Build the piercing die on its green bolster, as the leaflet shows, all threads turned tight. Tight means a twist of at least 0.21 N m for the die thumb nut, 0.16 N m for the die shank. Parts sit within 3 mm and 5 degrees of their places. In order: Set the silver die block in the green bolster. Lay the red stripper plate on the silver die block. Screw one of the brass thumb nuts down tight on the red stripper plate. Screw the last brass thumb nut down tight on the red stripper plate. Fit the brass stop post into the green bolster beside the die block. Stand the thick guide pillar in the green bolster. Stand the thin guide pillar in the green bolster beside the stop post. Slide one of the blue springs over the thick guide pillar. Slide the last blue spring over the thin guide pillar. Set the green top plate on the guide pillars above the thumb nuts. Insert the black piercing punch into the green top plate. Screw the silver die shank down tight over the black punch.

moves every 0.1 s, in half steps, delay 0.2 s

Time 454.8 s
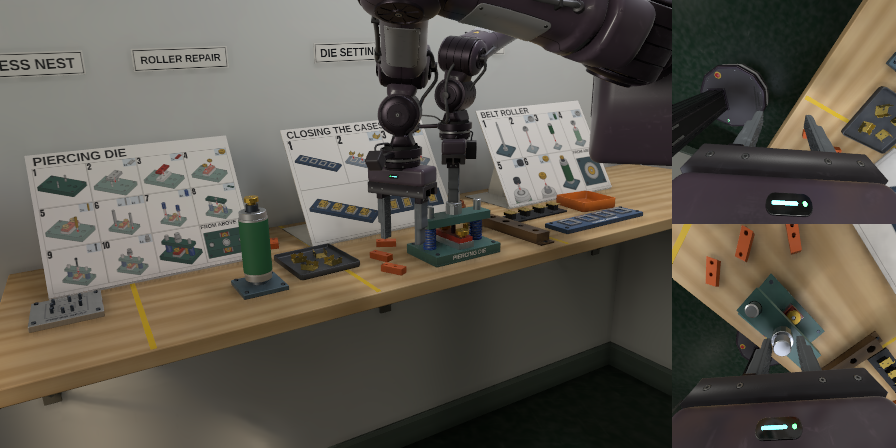C516 R561565532499600500524500597035e614470577 L527570475500600500422500563059e523472407

R533424544499492498500e559442509
R544430560500490500500e575444512
R546438564500490500500e576456511
R541444558500490500500e566464505
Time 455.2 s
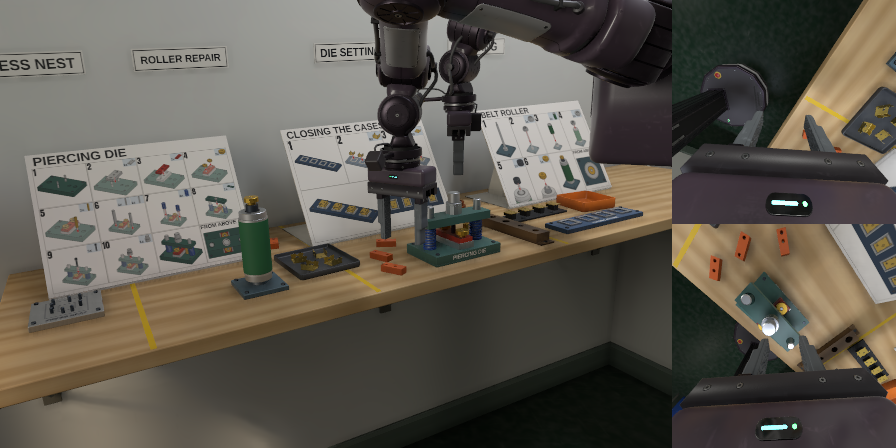C516 R567550541500600500519500598057e627458579 L527570475500600500422500563059e523472407

R529460541501494497500e545468496
R517474523501496497500e524478494
R508488510e507492496
hold
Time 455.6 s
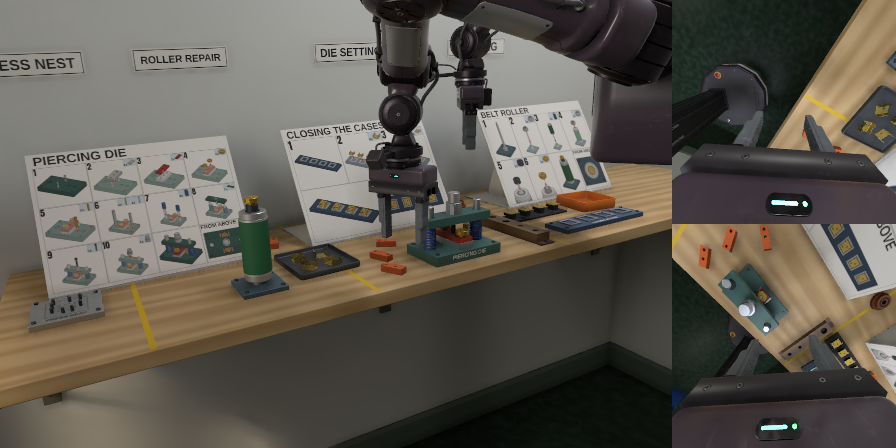C516 R574541550500600500513500599070e639451580 L528570475500600500422500563059e523472408

hold
hold
hold
hold
